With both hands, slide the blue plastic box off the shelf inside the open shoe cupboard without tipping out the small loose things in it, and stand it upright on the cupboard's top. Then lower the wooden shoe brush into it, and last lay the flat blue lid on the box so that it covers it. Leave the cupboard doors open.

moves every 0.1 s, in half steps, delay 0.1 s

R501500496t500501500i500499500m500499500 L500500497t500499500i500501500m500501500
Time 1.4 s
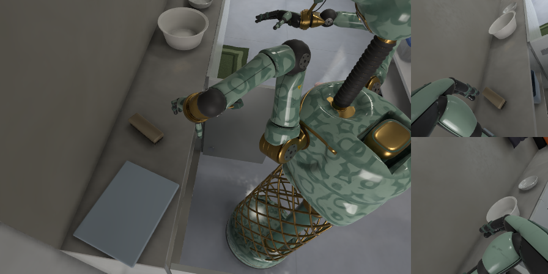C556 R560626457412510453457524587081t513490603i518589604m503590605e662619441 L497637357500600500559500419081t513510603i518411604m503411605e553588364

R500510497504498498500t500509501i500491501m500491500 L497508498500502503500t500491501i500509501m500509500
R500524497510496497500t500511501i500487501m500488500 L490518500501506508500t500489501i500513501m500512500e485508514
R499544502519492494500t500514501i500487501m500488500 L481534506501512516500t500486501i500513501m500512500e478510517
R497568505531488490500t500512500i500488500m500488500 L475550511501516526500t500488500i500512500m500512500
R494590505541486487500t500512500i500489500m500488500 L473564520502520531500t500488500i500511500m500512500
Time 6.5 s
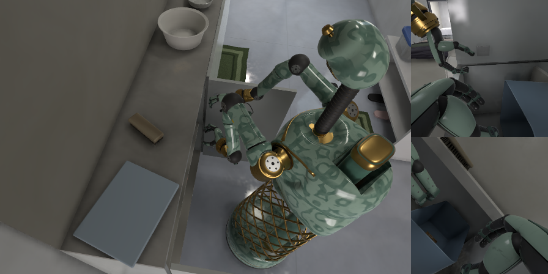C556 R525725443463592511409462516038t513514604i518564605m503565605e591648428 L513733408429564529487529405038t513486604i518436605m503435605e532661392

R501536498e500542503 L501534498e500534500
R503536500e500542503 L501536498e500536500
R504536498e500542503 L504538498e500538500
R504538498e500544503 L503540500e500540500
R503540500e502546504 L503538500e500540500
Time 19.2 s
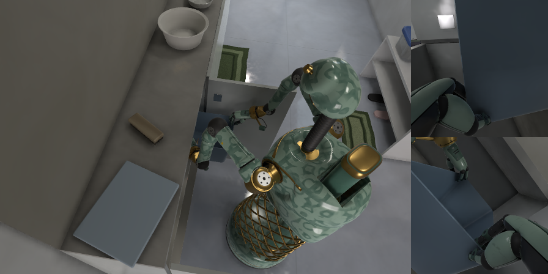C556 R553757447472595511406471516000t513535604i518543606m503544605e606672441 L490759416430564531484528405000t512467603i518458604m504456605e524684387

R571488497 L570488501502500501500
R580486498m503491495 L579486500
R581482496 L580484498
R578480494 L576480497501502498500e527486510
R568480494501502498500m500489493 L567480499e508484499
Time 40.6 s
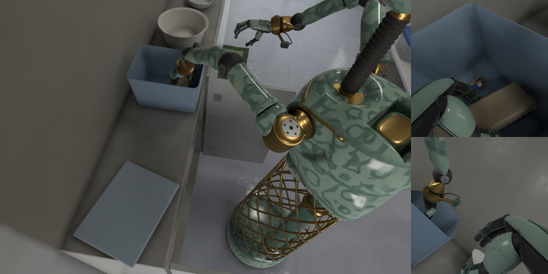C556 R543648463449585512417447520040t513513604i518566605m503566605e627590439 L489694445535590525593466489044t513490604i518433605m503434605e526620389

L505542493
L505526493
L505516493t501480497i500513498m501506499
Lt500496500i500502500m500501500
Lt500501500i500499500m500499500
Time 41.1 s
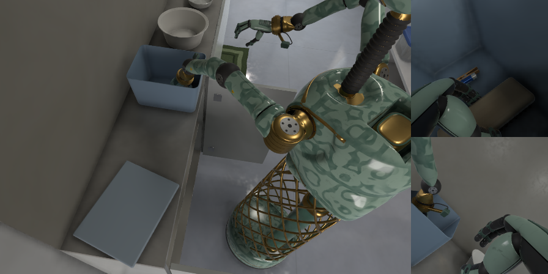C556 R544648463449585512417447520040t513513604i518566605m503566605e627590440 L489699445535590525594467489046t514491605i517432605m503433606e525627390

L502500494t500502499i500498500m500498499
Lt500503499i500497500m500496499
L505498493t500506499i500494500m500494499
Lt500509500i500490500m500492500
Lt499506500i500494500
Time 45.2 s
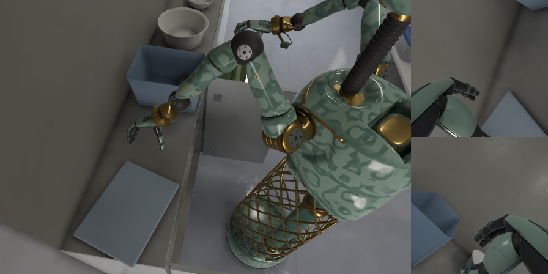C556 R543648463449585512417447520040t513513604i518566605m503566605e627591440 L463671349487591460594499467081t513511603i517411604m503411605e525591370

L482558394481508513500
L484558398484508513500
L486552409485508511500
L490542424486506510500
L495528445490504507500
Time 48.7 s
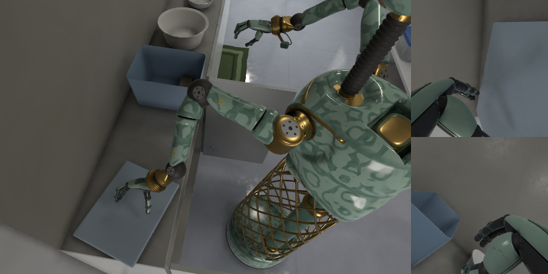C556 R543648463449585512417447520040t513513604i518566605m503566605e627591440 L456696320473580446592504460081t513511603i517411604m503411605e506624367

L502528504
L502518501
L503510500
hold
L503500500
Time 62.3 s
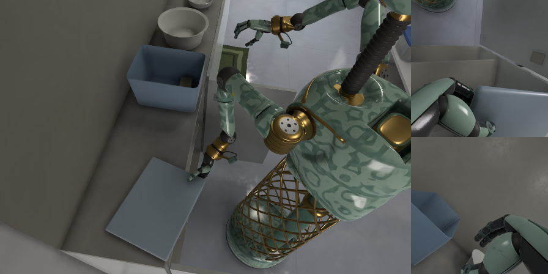C556 R543648463449585512417447520040t513513604i518566605m503566605e627591440 L499705345424500435500400499019t513478605i518445605m503446606e526630390

Lt500496500i500506500m500506500
Lt500498500i500506500m500500499
Lt500493498i500504498m500503498
Lt502479493i499512495m500507497
Lt504468485i499519490m501512495
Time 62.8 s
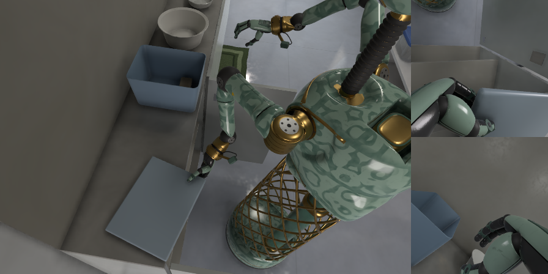C556 R543648463449585512417447520040t513513604i518566605m503566605e627591440 L499705345424500435500400500012t513474604i516450605m504449605e526630390

Lt504466483i499522489m501513494
Li500522489m501513494
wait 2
L501492498499500502500
L503482500497500505500
L505472503494500508500
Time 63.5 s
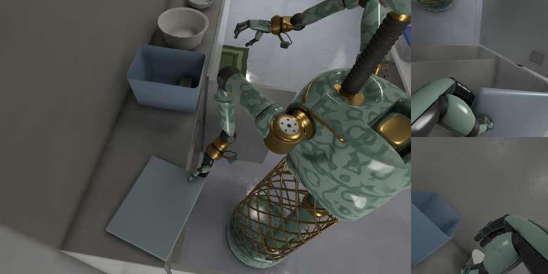C556 R543648463449585512417447520040t513513604i518566605m503566605e627591440 L499703345424498434502400501012t513474604i517450605m504449605e527629391

L506462509493500507500
L506450519
L508442527498500503500
L507450525
L506464516
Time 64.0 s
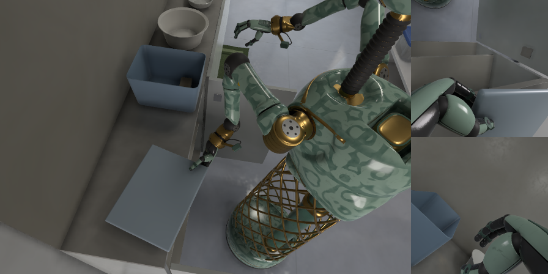C556 R543648463449585512417447520040t513513604i518566605m503566605e627591440 L500690351425494435505400504012t513474604i517450605m504450605e531616392

L503482507
L500494500
hold
hold
L507492505499500502500
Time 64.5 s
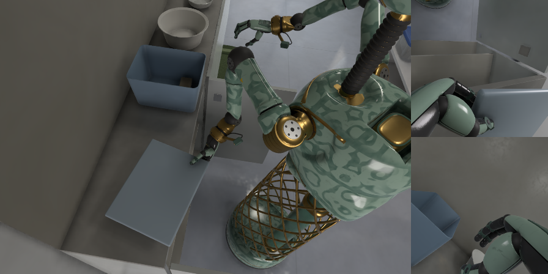C556 R543648463449585512417447520040t513513604i518566605m503566605e627591440 L500688352425494435505400504012t513474604i517450605m504450605e532614391

L516480512498502503500
L528466522496506502500e511470495
L538454532497510500500e506458487
L549442542496510502500e519450487
L551434549493512503500e532448486
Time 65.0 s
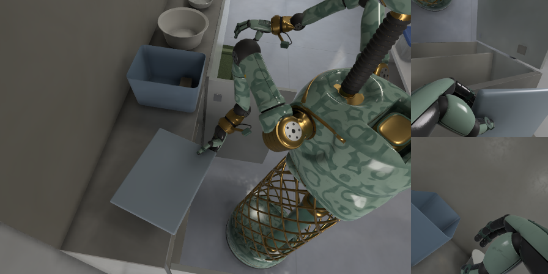C556 R543648463449585512417447520040t513513604i518566605m503566605e627591440 L510676362420492441506400506012t514474604i516450605m504450605e536604389

L545436554494518501500e520456482
L532442559496524502500e514464483
L514450566496532502500
L499458570498540503500t503466482i500521490m500511495
L487466574499544502500
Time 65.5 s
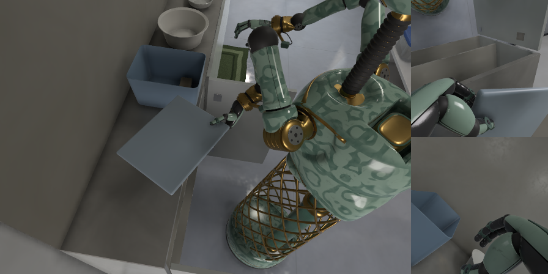C556 R544648463449585512417447520040t513513604i518566605m503566605e627591440 L515662379408490463508401507012t514474604i517450605m504450605e543593385

L480472577499548502500
L480476577499552502500
L483480576500552503500e497490490
L488488575502552501500
L493498576500552500500
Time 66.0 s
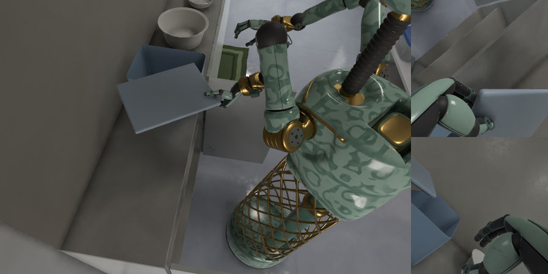C556 R544648463449585512417447520040t513513604i518566605m503566605e627591440 L510656402401490509510401503012t514474604i517450605m504450605e545589381

L501508574500552500500
L505516572500552500500
L508518565500548500500
L506516553500540500500
L505512538500528500500
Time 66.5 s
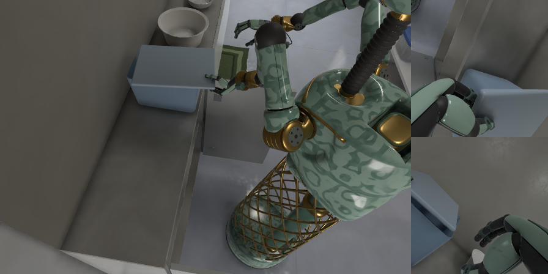C556 R544648463449585512417447520040t513513604i518566605m503566605e627591440 L512660424415490552511401498012t514474604i517450605m504450605e544591383

L504508522500518500500
L501504508501510498500
L500502500503504500500
L501500496
hold
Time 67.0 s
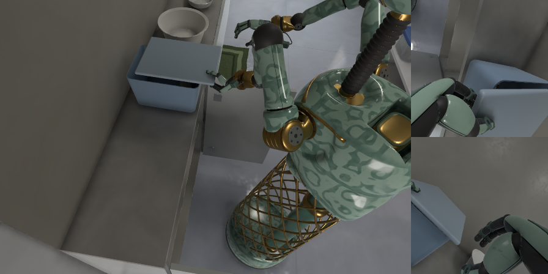C556 R544648463449585512417447520040t513513604i518566605m503566605e627591440 L512661427419490558510401497012t514474604i517450605m504450605e544592384

hold
L498506496501500498500
L496510495502500497500
L495514494502500497500
L495518494502500497500
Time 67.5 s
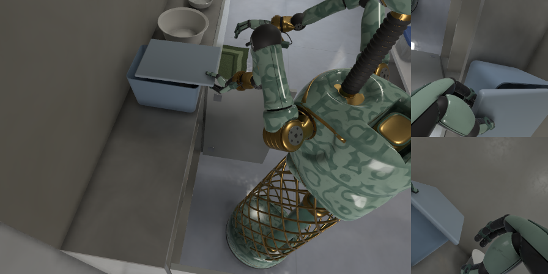C556 R544648463449585512417447520040t513513604i518566605m503566605e627591440 L511663426419492558507400496012t514474604i517450605m504450605e542593384

L497516493
L499512494502500501500e489516509
L501510496
L501506498t501473489i499516494m500508497
Lt500490497i500506498m500503499
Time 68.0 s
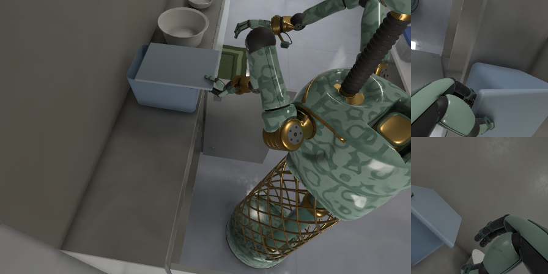C556 R544648463449585512417447520040t513513604i518566605m503566605e627591440 L511666426419492558507400496012t513475604i517450605m504450605e541596386

L501500496t500501500i500499500m500499500
Lt500502500i501498500m500498500
L500500497499500502500t500502500i500497500m500497500
Lt500503500i500496500m500496500
Lt500511499i500488500m500488500
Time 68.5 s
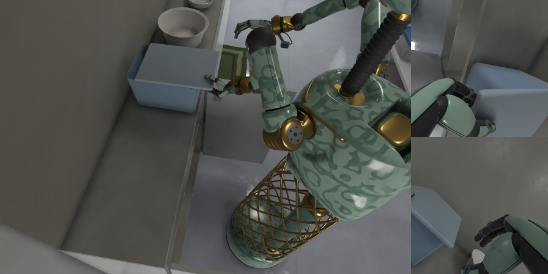C556 R544648463449585512417447520040t513513604i518566605m503566605e627591440 L511666426419491558508400496021t513479605i517445605m504445605e541596386

Lt500509499
Lt500506500
hold
Lm499499500
hold
Lt500499500
hold
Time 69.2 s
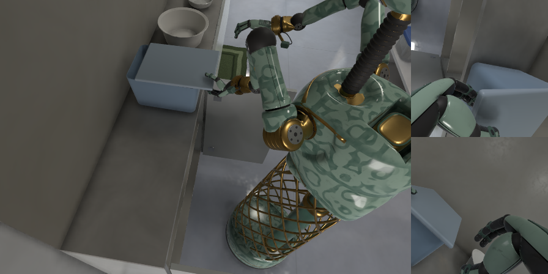C556 R544648463449585512417447520040t513513604i518566605m503566605e627591440 L511666426419491558508400496038t513486605i518436605m503436605e541596386

hold
L511500488497494490500
L523498482492488480500
L532498476489480467500
L535496475485474460500
L531492490485474460500e474486474
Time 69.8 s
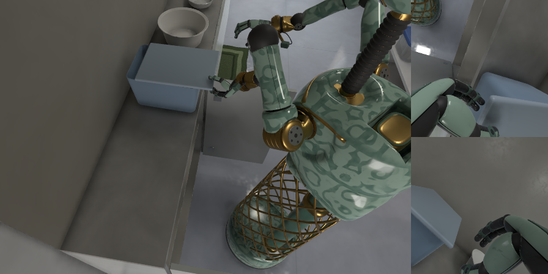C556 R544648463449585512417447520040t513513604i518566605m503566605e627591440 L518666421412519543482402506038t513486605i518436605m503436605e540590381

L525488513486476461500
L517482539488478465500
L513478558490482469500
L512476563489482470500
L511476554489482470500
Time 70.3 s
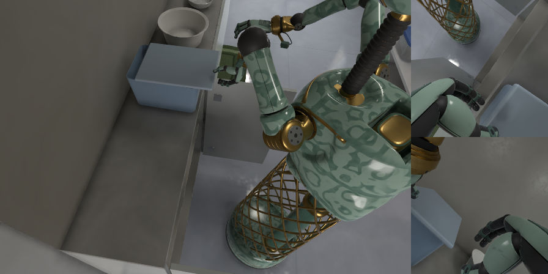C556 R543648463449585512417447520040t513513604i518566605m503566605e627591440 L522662433415548523453412510038t513486605i518436605m503436605e534595382

L506478536491486474500
L500482517494488481500
L498488503498494489500
hold
hold
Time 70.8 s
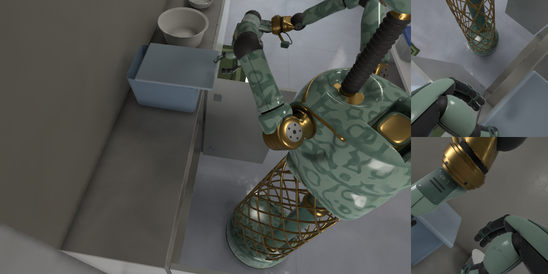C556 R544648463449585512417447520040t513513604i518566605m503566605e627590440 L523659438423562513439421510038t513486605i518436605m503436605e534600386

hold
L492500497
L485500497
L478500497
L472500498
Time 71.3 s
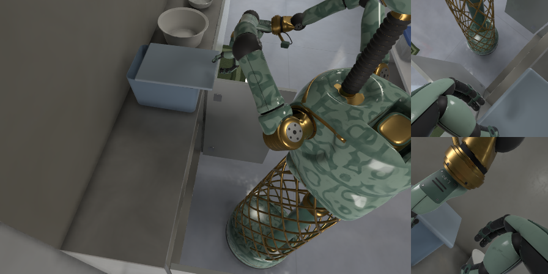C556 R544648463449585512417447520040t513513604i518566605m503566605e627591440 L520659439422562513439421510038t513486605i518436605m503436605e533600385

L471500496
L472500498
L476500500
L476500500
L476500500
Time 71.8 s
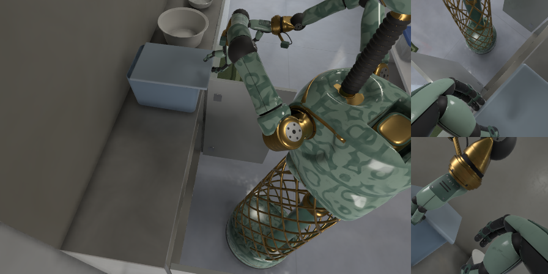C556 R544648463449585512417447520040t513513604i518566605m503566605e627591440 L512659440422562513439421510038t513486605i518436605m503435605e530603386

L476500500
L480500498
L485500497
hold
hold
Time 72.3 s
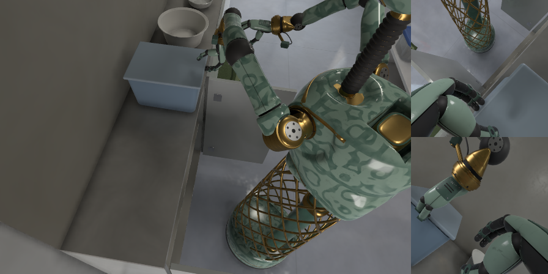C556 R544648463449585512417447520040t513513604i518566605m503566605e627591440 L508659441422562513439421510038t513486605i518436605m503435605e529604386

L501500496
hold
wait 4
L501500491
hold
hold
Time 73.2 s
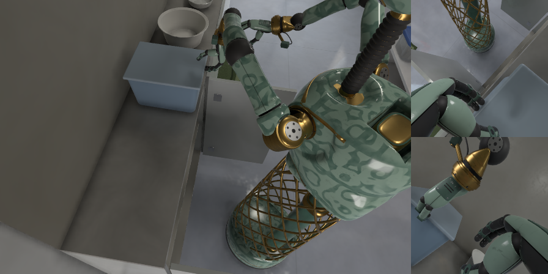C556 R544648463449585512417447520040t513513604i518566605m503566605e627591440 L508659440422562513439421510038t513486605i518436605m503435605e529604386

hold
L507498493
L516492492t500504500i500496500m500496500
L524480490t500512500i500488500m500488500
L530468489
L536456487
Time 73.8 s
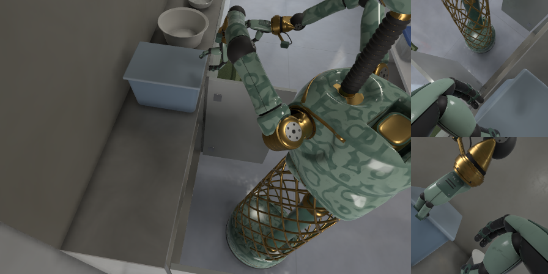C556 R544648463449585512417447520040t513513604i518566605m503566605e627590440 L513653439422561513439421510058t513496605i518425605m503425605e531601385

L539444486
L535442485e516486499
L528450488
L517464490
L510476493
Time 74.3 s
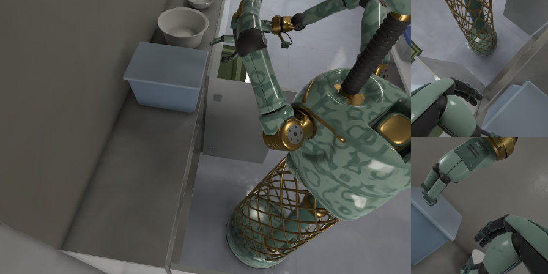C556 R544648463449585512417447520040t513513604i518566605m503566605e627591440 L521640437422562513439421509061t513498605i518424605m503424605e535595382

L505488493
hold
hold
hold
hold
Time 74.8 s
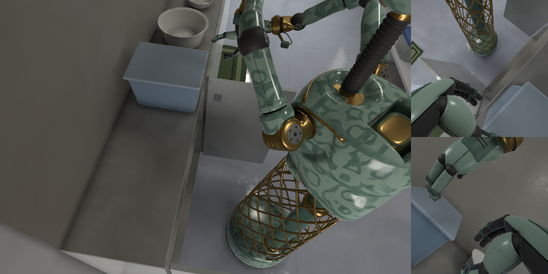C556 R544648463449585512417447520040t513513604i518566605m503566605e627591440 L521639437422562513439421510061t513498605i518424605m503424605e536594382

hold
hold
hold
hold
